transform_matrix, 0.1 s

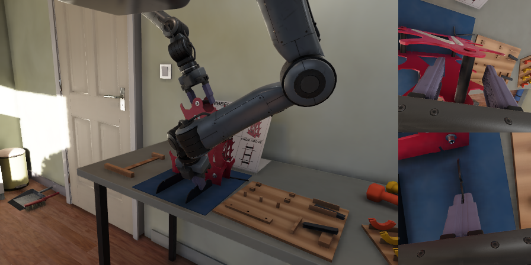R 238 -74 41, 50 0 -87, 1 -100 0, 2. L 383 14 284, 20 -40 -90, 2 -91 41, 58. Base. Camera -415 -477 400, 82 52 -24, 54 -84 4
right matrix: 0.867 0.006 0.499 0.238 0.004 -1.000 0.004 -0.074 0.499 -0.002 -0.867 0.041; gripper: 0.002
left matrix: 0.980 0.021 0.199 0.383 0.101 -0.912 -0.398 0.014 0.173 0.410 -0.895 0.284; gripper: 0.058
base: 0.000 0.000 0.000

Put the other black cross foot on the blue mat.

right matrix: 0.858 0.006 0.514 0.238 0.004 -1.000 0.005 -0.074 0.514 -0.002 -0.858 0.040; gripper: 0.000
